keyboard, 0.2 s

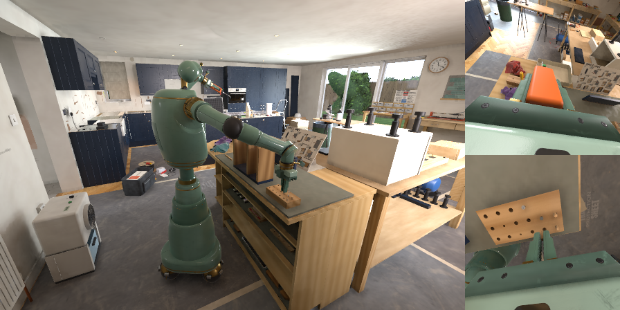R 260 486 878, 1 100 0, 43 0 -90, 6. L -145 -7 1892, 78 48 40, 44 2 -90, 42. Base. Camera 1431, 0 32 95, 100 1 0

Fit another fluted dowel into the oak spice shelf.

R> d1 r43 w22 x6 L> x10
